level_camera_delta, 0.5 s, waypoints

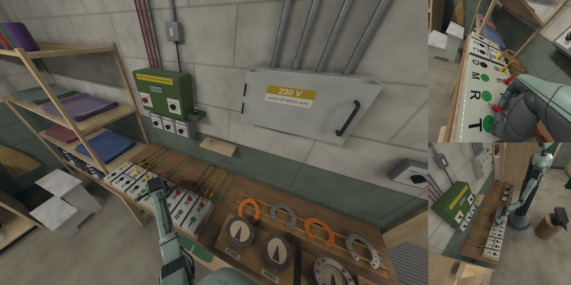R -339 788 495, 1 100 1, -47 0 88, 2, tips 22 40 129, 24 68 131, 8 52 90, -14 48 79. Base. Head -62 38. Camera 839, 0 62 79, 100 0 0

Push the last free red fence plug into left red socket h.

R500495500500500500498t500505498i501495498m500500496r500501498 B500500500
